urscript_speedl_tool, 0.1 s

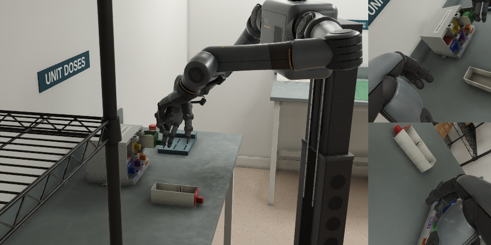R -53 647 1756, -26 96 6, -22 0 -98, 72, tips 17 2 123, 28 90 124, 6 91 125, -13 40 67. L -22 461 1326, 0 100 -1, 73 -1 -68, 72, tips 17 -2 124, 28 -91 125, 6 -91 124, -13 -40 66. Base. Camera 771, 0 31 95, 100 0 0

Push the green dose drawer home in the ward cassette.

speedl(in_tool([0.001, -0.065, 0.018, -0.01, -0.04, 0.01]), a=5) # right
rq_move(63) # right
set_thumb([0.000, 0.000, 0.000]) # right
set_index([0.000, 0.000, 0.000]) # right
set_middle([0.000, 0.000, 0.000]) # right
set_ring([0.000, 0.000, 0.000]) # right
speedl(in_tool([0.000, 0.000, 0.000, 0.00, 0.00, 0.00]), a=5) # left
rq_move(63) # left
set_thumb([0.000, 0.000, 0.000]) # left
set_index([0.000, 0.000, 0.000]) # left
set_middle([0.000, 0.000, 0.000]) # left
set_ring([0.000, 0.000, 0.000]) # left
set_base([0.000, 0.000, 0.00])
